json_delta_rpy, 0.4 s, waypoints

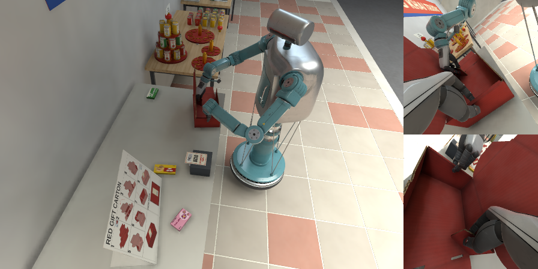R 530 -86 833, 6 -8 -99, 62 78 -3, 0, tips 14 40 124, 17 51 124, 6 45 63. L 477 124 859, 0 0 -100, -16 99 0, 3, tips 15 -33 124, 16 -57 123, 6 -46 60. Base. Camera 555 1197 1912, -3 -66 -75, -100 0 4

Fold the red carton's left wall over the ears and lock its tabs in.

{"right": {"position": {"x": 0.4, "y": -0.4, "z": -4.2}, "rotation": {"roll": -0.1, "pitch": 0.2, "yaw": 0.1}, "thumb": {"thumb_x": 3.6, "thumb_y": 28.5, "thumb_z": -13.8}, "index": {"index_x": 4.6, "index_y": -26.5, "index_z": -14.9}, "middle": {"middle_x": 0.0, "middle_y": 0.0, "middle_z": -0.2}}, "left": {"position": {"x": 0.3, "y": -15.9, "z": 36.4}, "rotation": {"roll": 0.2, "pitch": 0.3, "yaw": 8.3}, "grip": 0.18, "thumb": {"thumb_x": 0.4, "thumb_y": 10.8, "thumb_z": 0.0}, "index": {"index_x": -1.1, "index_y": -14.5, "index_z": 1.5}, "middle": {"middle_x": 0.0, "middle_y": 1.0, "middle_z": 8.4}}, "base": {"forward": 0.0, "left": 0.1, "turn_left": 0.0}}
